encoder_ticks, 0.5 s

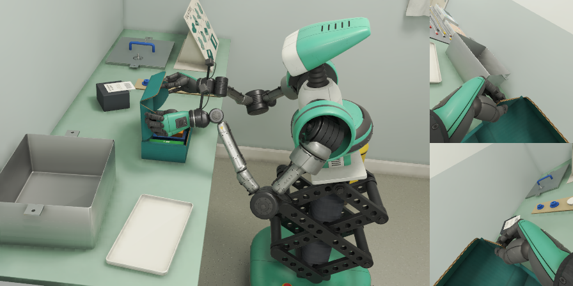R joints 56 27 -41 120 -18 -81 136, 649 -103 1000, 88 44 -18, 45 -89 1, 0, tips 16 39 124, 21 53 126, 4 52 125, -12 50 122, -28 54 109. L joints 42 13 -22 122 -21 -71 115, 651 137 1001, 87 -46 -19, -47 -88 -1, 0, tips 15 -39 124, 21 -52 126, 5 -52 125, -13 -51 121, -28 -53 109. Torso joints 137. Base. Camera 385 1575 1814, 2 -85 -53, -99 -7 7
2684,2351,1578,3408,1841,1127,3600,0,16,39,124,21,53,126,4,52,125,-12,50,122,-28,54,109,2522,2192,1800,3433,1811,1240,3354,0,15,-39,124,21,-52,126,5,-52,125,-13,-51,121,-28,-53,109,137,0,0,2048

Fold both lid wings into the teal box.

2608,2364,1527,3481,1751,1081,3654,0,17,56,118,20,43,122,5,49,124,-11,45,120,-28,54,109,2423,2205,1730,3508,1682,1216,3442,0,18,-53,118,20,-41,122,5,-46,122,-12,-48,120,-28,-53,109,137,0,0,2048
